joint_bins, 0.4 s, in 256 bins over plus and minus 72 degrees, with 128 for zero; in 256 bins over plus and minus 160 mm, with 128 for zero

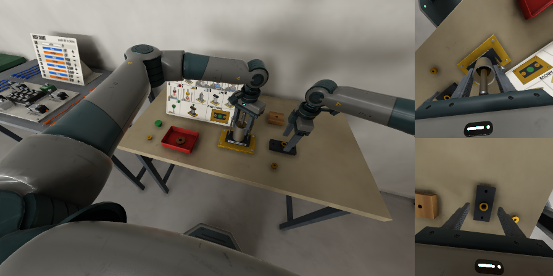R joints 88 41 -97 100 -93 82 -31, 619 -230 59, 0 0 -100, -100 1 0, 82. L joints 91 14 -95 92 -89 85 47, 602 -9 102, 0 0 -100, 51 86 0, 56. Torso joints 729. Base. Head 16 51. Camera 130 19 588, 60 17 -78, 27 -96 0

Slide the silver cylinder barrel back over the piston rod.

125 128 127 127 125 125 128 163 128 128 128 128 128 128 128 92 128 128 128 128 128 128
